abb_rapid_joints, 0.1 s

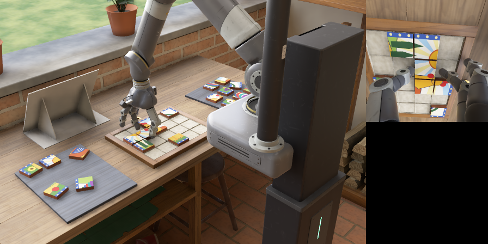R joints -16 40 -5 113 -1 31 -6, 543 97 45, 0 0 -100, 100 5 0, 60, tips 0 -43 176, 30 96 175, 0 40 178, -30 97 175. Torso joints 820. Base. Camera -649 971 906, 65 -58 -49, -67 -74 -2
MoveAbsJ [-15.9,40.5,-5.4,112.9,-0.5,31.2,-5.7], vmax, fine, tool0;
g_MoveTo 59.6;
Set_thumb [0.0,-42.9,175.8];
Set_index [30.3,95.8,175.5];
Set_middle [0.0,40.0,178.3];
Set_ring [-30.3,97.0,174.9];
Set_torso [819.6];
Set_base [0.0,0.0,0.0];

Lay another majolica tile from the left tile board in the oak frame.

MoveAbsJ [-16.7,38.5,-5.7,113.6,-1.2,32.8,-5.5], vmax, fine, tool0;
g_MoveTo 61.6;
Set_thumb [0.0,-43.9,175.8];
Set_index [30.3,104.8,171.5];
Set_middle [0.0,41.0,178.3];
Set_ring [-30.3,105.0,170.9];
Set_base [0.2,0.0,0.0];
